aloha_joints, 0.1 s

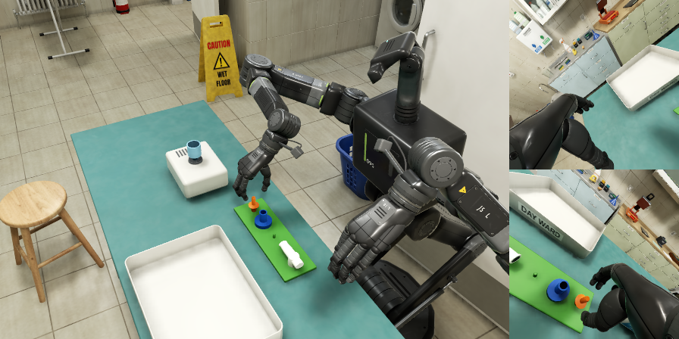R joints 117 45 -97 128 -112 82 -96, 450 -125 87, 0 0 -100, 100 2 0, 50, tips 15 14 124, 24 79 126, 6 79 125, -10 40 66, -22 39 60. L joints 131 63 -75 94 89 -101 31, 468 355 316, 0 0 -100, -100 0 0, 96, tips 15 12 123, 21 -106 124, 4 -106 125, -13 -107 122, -28 -104 102. Torso joints 199. Base. Camera 881 755 966, -34 -70 -63, -89 45 -1
[2.280, 1.098, -1.308, 1.649, 1.552, -1.770, 0.545, 1.00, 0.015, 0.012, 0.123, 0.021, -0.106, 0.124, 0.004, -0.106, 0.125, -0.013, -0.107, 0.122, -0.028, -0.104, 0.102, 2.048, 0.783, -1.685, 2.232, -1.947, 1.435, -1.671, 0.52, 0.015, 0.014, 0.124, 0.024, 0.079, 0.126, 0.006, 0.079, 0.125, -0.010, 0.040, 0.066, -0.022, 0.039, 0.060, 0.199, 0.000, 0.000, 0.000]

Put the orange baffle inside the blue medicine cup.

[2.280, 1.098, -1.308, 1.649, 1.551, -1.770, 0.545, 1.00, 0.015, 0.012, 0.123, 0.021, -0.106, 0.124, 0.004, -0.106, 0.125, -0.013, -0.107, 0.122, -0.028, -0.104, 0.102, 2.046, 0.787, -1.686, 2.233, -1.949, 1.433, -1.673, 0.52, 0.015, 0.015, 0.124, 0.024, 0.079, 0.126, 0.006, 0.079, 0.125, -0.010, 0.040, 0.065, -0.021, 0.039, 0.059, 0.199, 0.000, 0.000, 0.000]
